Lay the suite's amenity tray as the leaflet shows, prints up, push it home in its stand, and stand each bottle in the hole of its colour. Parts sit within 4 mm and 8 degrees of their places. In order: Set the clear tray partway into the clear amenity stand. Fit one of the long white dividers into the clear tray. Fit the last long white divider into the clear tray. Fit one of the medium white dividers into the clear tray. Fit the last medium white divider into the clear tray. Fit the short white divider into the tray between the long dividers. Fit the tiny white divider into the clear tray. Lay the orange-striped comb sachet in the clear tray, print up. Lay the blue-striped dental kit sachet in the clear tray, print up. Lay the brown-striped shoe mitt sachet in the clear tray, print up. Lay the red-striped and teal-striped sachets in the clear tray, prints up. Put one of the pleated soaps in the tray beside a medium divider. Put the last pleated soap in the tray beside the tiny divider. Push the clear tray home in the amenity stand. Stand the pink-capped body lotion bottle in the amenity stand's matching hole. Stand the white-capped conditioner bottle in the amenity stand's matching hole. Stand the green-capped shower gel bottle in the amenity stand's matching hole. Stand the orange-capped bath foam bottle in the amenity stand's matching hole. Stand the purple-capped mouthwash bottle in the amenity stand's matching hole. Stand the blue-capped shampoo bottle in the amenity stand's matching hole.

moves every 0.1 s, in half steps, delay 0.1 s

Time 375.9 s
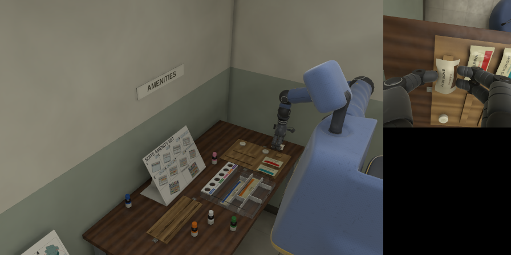C530 R643815730499600499449499414037t500470659i515529660m485529660e720683670

R500496496
hold
hold
R490486481500506500500
R475476462500514500500
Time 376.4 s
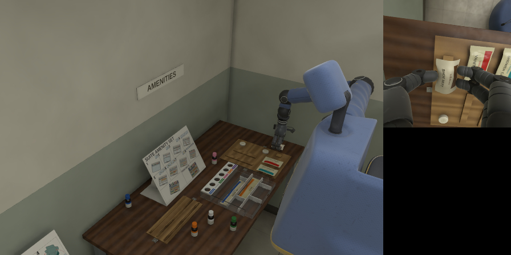C530 R642815729499600499448499414037t500470659i515529660m485529660e721682670

R457480436500524500500
R445490417500532500500
R438496406500536500500
R438496406498536502500
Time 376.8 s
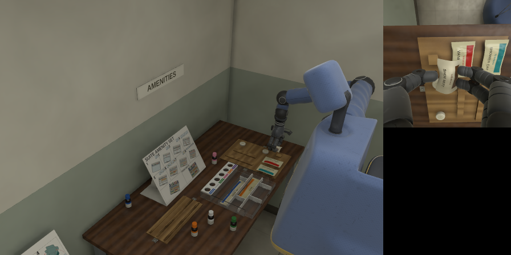C530 R633812716500600500433500426037t500470659i515529660m485529660e720682670

R438496408498536502500
R438496408498536500500
R438496406498536500500
R438496406498534502500
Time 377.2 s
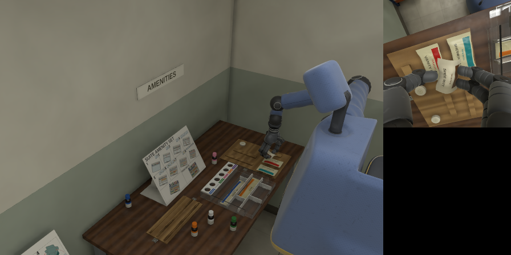C530 R619812696500600500415500447037t500470659i515529660m485529660e714683673

R440498406498534502500
R440498408498536500500e449504528
R438496408498536500500e441502529
R438494408498536500500e437502529
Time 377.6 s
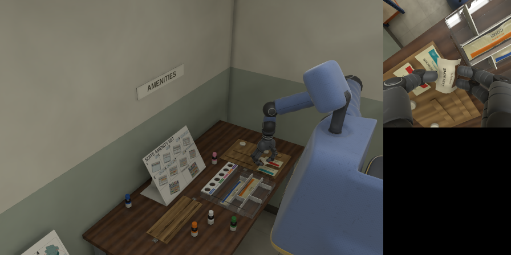C530 R606812677499600500404500470037t500470659i515529660m485529660e703684679

R440496406498536500500
R440496408498534500500
R440498406498534500500
R438498406498536500500e411510526
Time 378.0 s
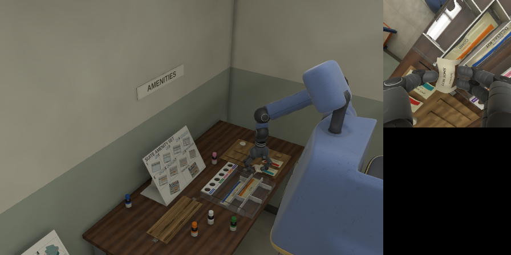C530 R593812658500600500400500496037t500470659i515529660m485529660e686686685

R438496406500536500500e405508526
R438496408500536500500e400512521
R440498406498536500500e396518515
R440496406498536500500e394516513
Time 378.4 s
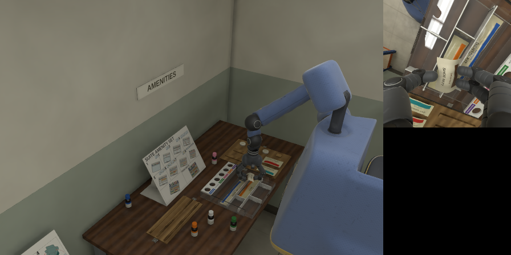C530 R580812639500600500403500523037t500470659i515529660m485529660e662689690

R440496408498536500500e385512506
R440498408498534500500
R447506419500530500500
R457516434500526500500
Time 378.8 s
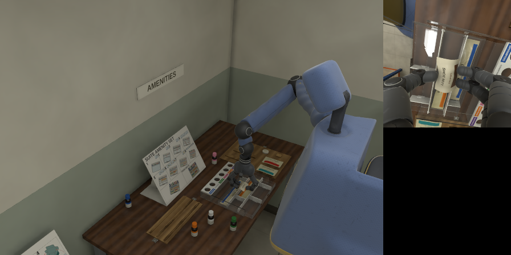C530 R567812620500600500412500547037t500470659i515529660m485529660e636692690

R475524460
R491528483500506502500
R501518494
hold
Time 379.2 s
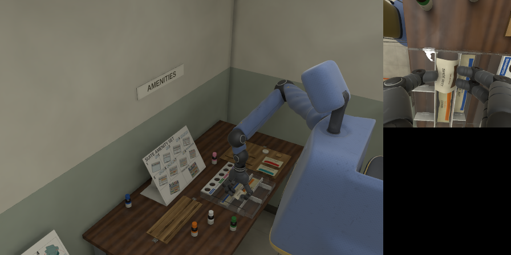C530 R562818613500600500417500556037t500470659i515529660m485529660e628697689

hold
R500498498498496502500
R500502498496494504500
R500504498494494503500
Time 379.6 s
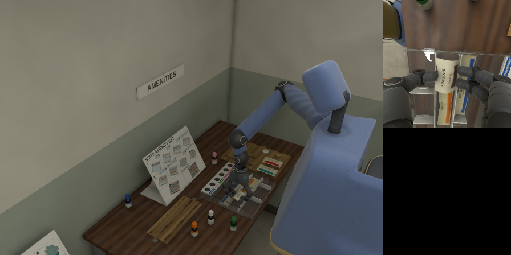C530 R562818613499600499416500554037t500470659i515529660m485529660e631698689

R500506496496494504500
R500512496e516504501
R500520496e510504503
R500522496e506512499
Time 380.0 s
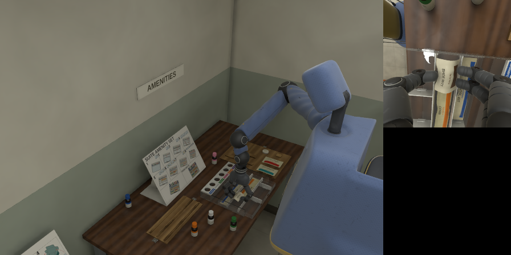C530 R562820613497600496414500552037t500470659i515529660m485529660e633698689

R500520496
hold
R502500498
hold
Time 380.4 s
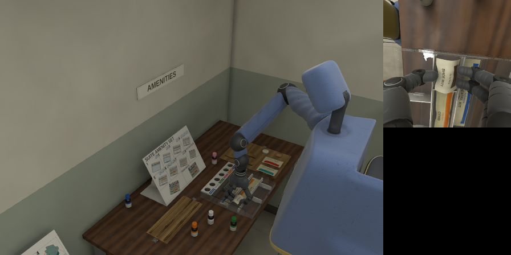C530 R562825613497600496414500552037t500470659i515529660m485529660e633701689

hold
R500490496t500496500i500504500m500504500
R500484498t500491505i500510507m500510507
R500482498t500491507i500509507
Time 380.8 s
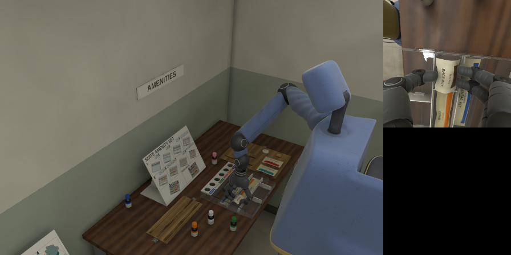C530 R562824612497600496414499552041t500467659i515531660m485531661e633700689

R500482496i500507506
R500470496502500498500m500502502
R500456498504500496500t500498502i500501501
R498454498504500496500t500499500
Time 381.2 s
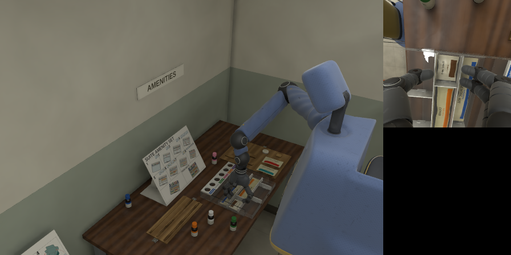C530 R562820612497600497414499552057t500460666i515540668m485539667e633698689

R498460496504500496500t500500499
R500476496t500500499e488482499
hold
hold
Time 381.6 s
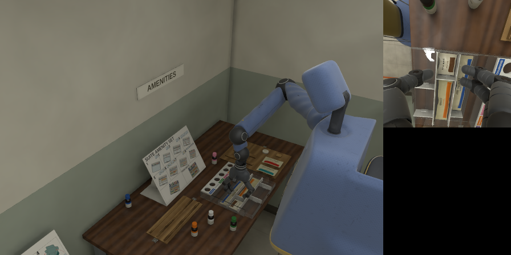C530 R562812613499600499414500552058t500459666i515540668m485540668e629693689

hold
hold
R515498517500490500500t500498503i500501503m500502503
R533498541500480500500
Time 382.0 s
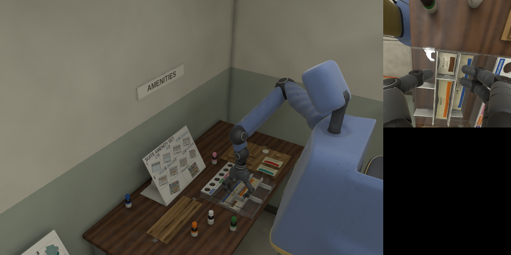C530 R562812613500600499414500551059t500459666i515540668m485540668e629693689

R549498562500470500500i500501502
R558498575502464500500
R561500582502462500500e625480499
R559500581502462500500e621482492
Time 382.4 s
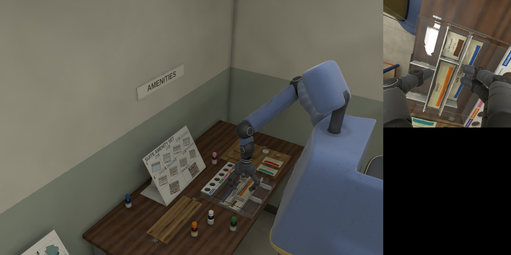C530 R575813630500600499404500526062t500457669i515541671m485542671e654690690

R557498581502462500500e616486486
R559498581500462500500e614482482
R559498581500462500500
R559498581502462500500
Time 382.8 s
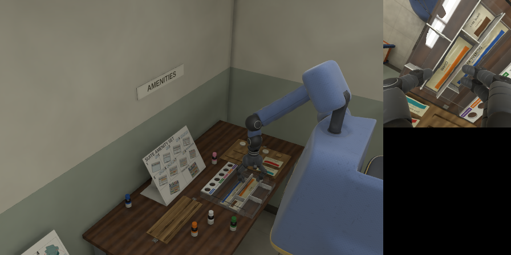C530 R587813648500600499400500498062t500457669i515541671m485542671e678686687

R561498582502462498500
R561498582502462498500
R559500581502462500500
R561500582502462500500
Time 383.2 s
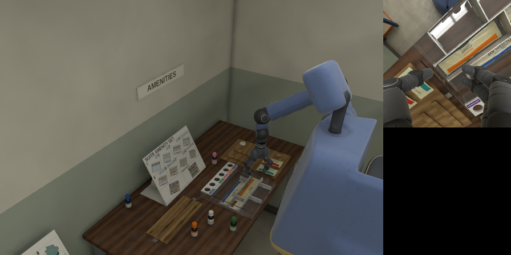C530 R600813666500600499405500470062t500457669i515541671m485542671e697685681

R561498582502460500500
R559498581502460500500
R559498581502462500500
R559498581502462498500
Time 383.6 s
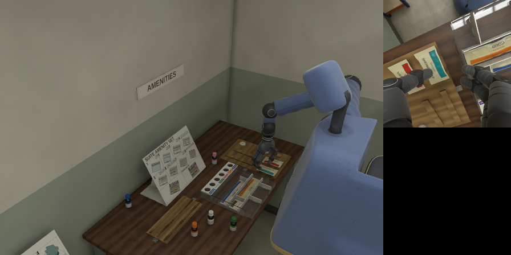C530 R611814682500600499415500447062t500457669i515541671m485542671e707684677

R559498581502462500500
R557498579504462500500
R558498573502466500500
R549498562502470498500
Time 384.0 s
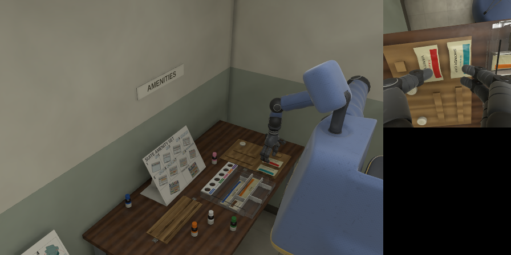C530 R625814701500600499436499423062t500457669i515541671m485542671e718682671

R534502545502478498500
R522506528502486500500
R511504513502494500500
hold
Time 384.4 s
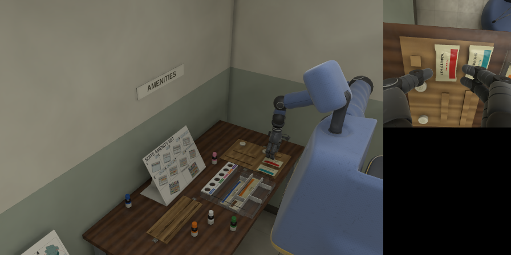C530 R631815709500600499445500416062t500457669i515541671m485542671e720682670

hold
hold
R501520494502498500500
R503542492
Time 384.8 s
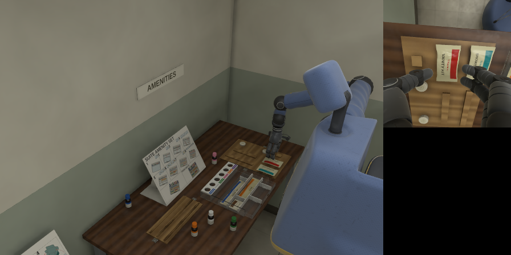C530 R631817709500600500446500416062t500457669i515541671m485542671e719682671

R505548492500498500500
R503538494
R503530494
R502520496
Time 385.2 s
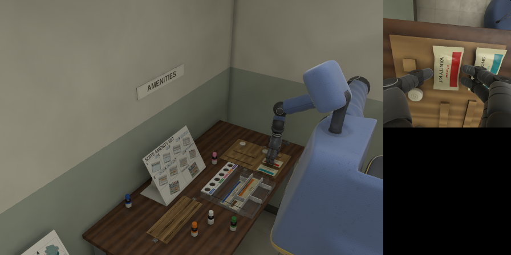C530 R631827708501600500446500416062t500457669i515541671m485542671e716684672

R500510496
hold
hold
hold
hold
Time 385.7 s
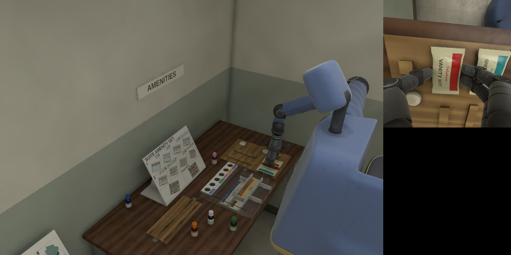C530 R631828708500600500446500416062t500457669i515541671m485542671e716684673

R500504498t500505495i500492489m500491489
R500510500t500506491i500490489m500489489
R502512500i500496493m500496493
R504508500i500497498m500498498
R504504498
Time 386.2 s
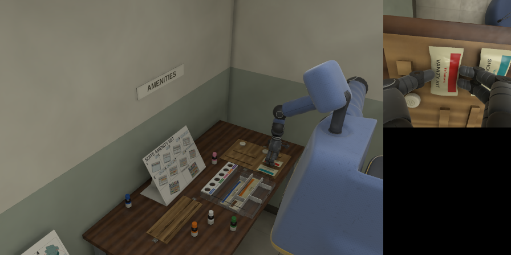C530 R631831709500600500447500416047t500463661i515533661m485533661e714685673

R502502498t500501498
Rt500504499
Rt500501501i500498499m500498499
Rt500500501
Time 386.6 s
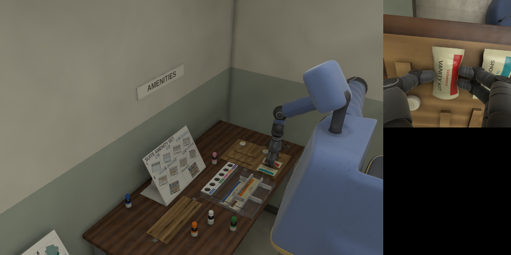C530 R632832709500600500447500415044t500465659i515531660m485532660e714685673

R502496498
Ri500499500
hold
R500496498
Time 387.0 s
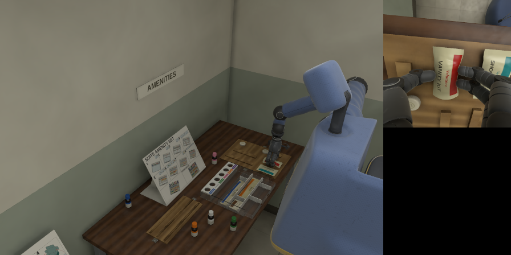C530 R632832709500600500446500416044t500464660i515531660m485531660e714685673

hold
hold
R500496498
hold
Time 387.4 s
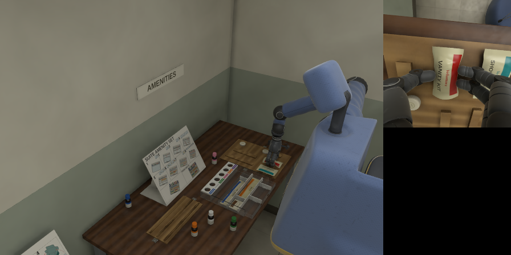C530 R632832709500600500446500416044t500464660i515530660m485531660e714685673

hold
R502496498m500499500
hold
hold
R500494498
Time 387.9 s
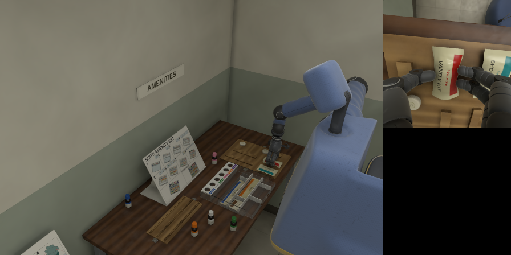C530 R632831709500600500446500416043t500464660i515531660m485530660e714685673

R500490498t500501499i500501500m500501500
R500484498i500502500m500502500
R500480496t500501499m500503500
R500472496
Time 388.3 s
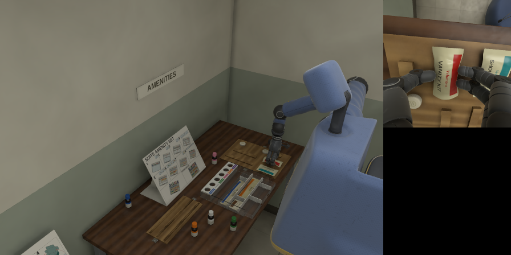C530 R632830709500600500446500416043t500465659i515531660m485531660e715684673

R498464496i500501500
R498456498t500499500
R500450498498500502500i500499500m500499500
R500450498
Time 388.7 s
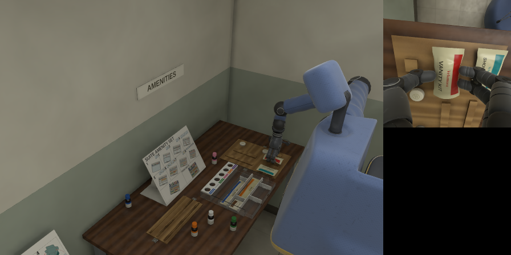C530 R632823709500600500446500416045t500465659i515533660m485533660e718683671

R500458498
R500472498
R500486498t500501500
hold
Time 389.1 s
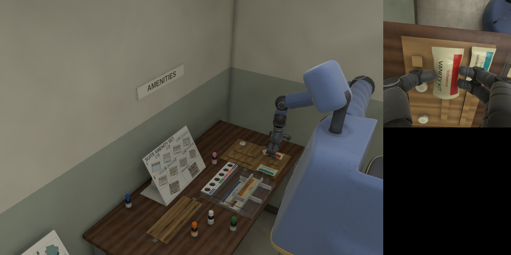C530 R632815709499600500447499416045t500465659i515532660m485532660e721682669

hold
hold
hold
hold
hold
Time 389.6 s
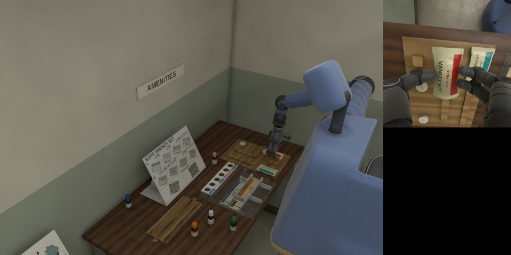C530 R632815709499600499446499416044t500465659i515532660m485532660e721682669

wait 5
R495488484500508500500
R489480469500516500500
R480482452500526498500
R475490442498534498500
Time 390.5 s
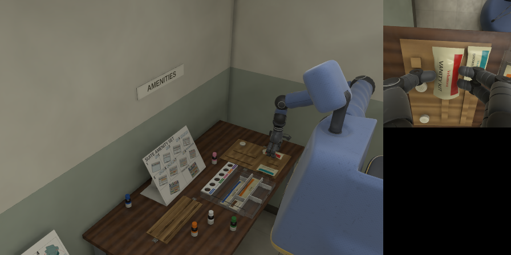C530 R630813705499600499440499420044t500465659i515532660m485532660e721681669

R473496435498538498500
R474498433498538498500
R472498433498536500500
R471498435498536500500
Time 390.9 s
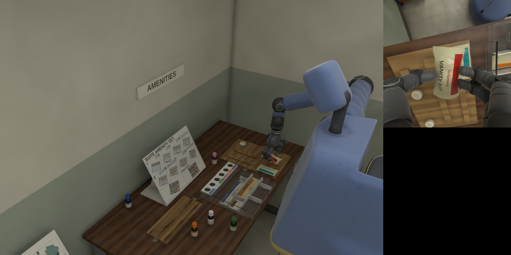C530 R624812692501600499420500440044t500465659i515532660m485532660e719682671

R473496435496538500500
R473496435496538500500
R473498435498538500500
R473498435498538500500
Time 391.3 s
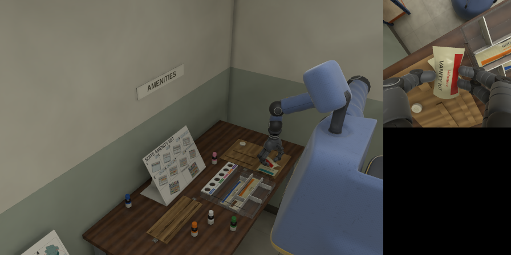C530 R619812680501600497408500461044t500465659i515532660m485532660e716683672

R473496435496536500500
R473496435496536500500
R474498433496538500500
R474498433496538500500
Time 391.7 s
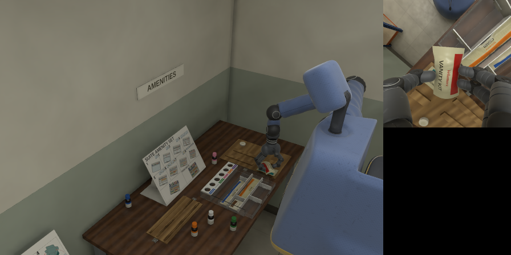C530 R613812667500600496401500488044t500465659i515532660m485532660e712684675

R473496435498538500500e475504514
R471496435498538500500e473500516
R471496435498538502500
R474498433496538502500
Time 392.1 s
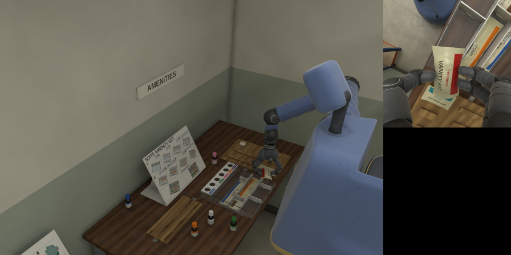C530 R608812654499600495401500517044t500465659i515532660m485532660e705686678

R474498433496536500500
R473498435498536500500
R477506442498534502500
R482516450498528502500
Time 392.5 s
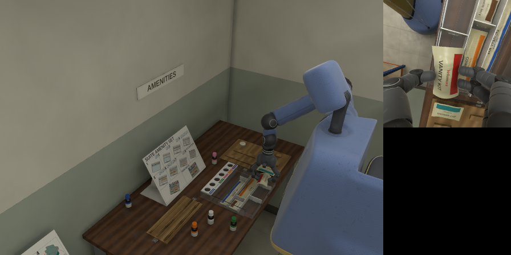C530 R601813639497600494411500546044t500465659i515532660m485532660e695689682

R489524469498516502500
R495528486498506500500
R501518494
R500504498
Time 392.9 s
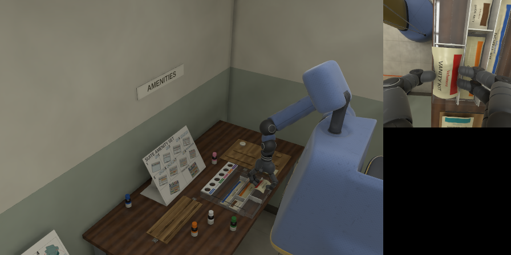C530 R599818634496600493416500555044t500465659i515532660m485532660e691691683

R500498498500500502500
hold
hold
hold
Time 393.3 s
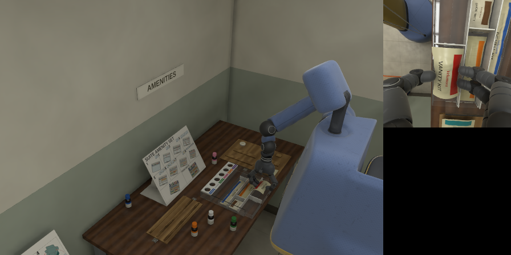C530 R599819634496600493416500555044t500465659i515532660m485532660e691692683

hold
hold
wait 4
R500498496504500498500
R498500496506500497500
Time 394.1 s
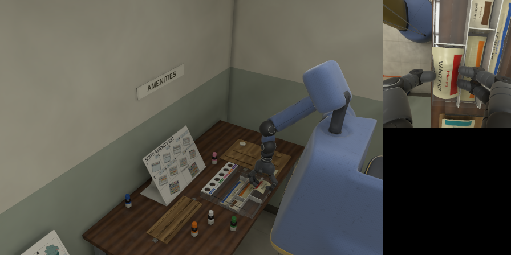C530 R599819634496600493417500555044t500465659i515532660m485532660e692692683

R496502496508500495500
R498504496508500495500
R498510496506500497500
R502516496
